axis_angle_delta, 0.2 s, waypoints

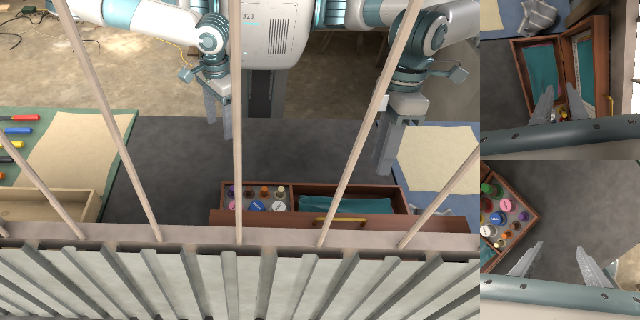R 506 -125 154, 8 2 -100, -79 -60 -7, 73. L 703 229 249, 31 0 -95, 95 0 31, 28. Base. Camera 1144 -45 784, -64 -3 -77, -3 100 -1

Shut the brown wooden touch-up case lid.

right position: -3.3 -6.6 1.3; rotation: -0.09 0.22 0.97 12.6; gripper: 7.6
left position: 2.8 -4.1 3.3; rotation: 0.08 -1.00 0.00 2.2
base: 0.0 0.0 0.0
